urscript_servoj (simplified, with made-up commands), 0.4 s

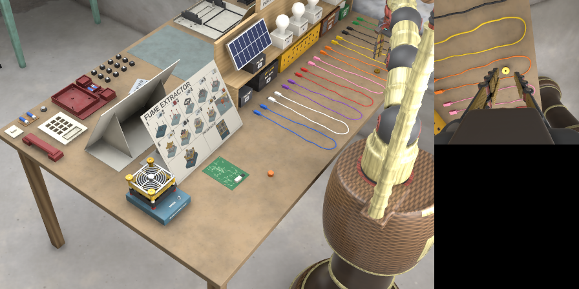R joints 65 66 11 37 0 66 37, 381 -755 891, 0 0 -100, -98 20 0, 38. Torso joints 274. Base. Camera -287 1284 2323, 44 -56 -70, -79 -62 0
servoj([1.1361, 1.1513, 0.1970, 0.6432, -0.0023, 1.1451, 0.6379])
rq_move(182)
set_torso([0.274])
set_base([0.000, 0.000, 0.0000])

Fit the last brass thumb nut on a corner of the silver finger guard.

servoj([1.1303, 1.1816, 0.2067, 0.6352, -0.0027, 1.1123, 0.6436])
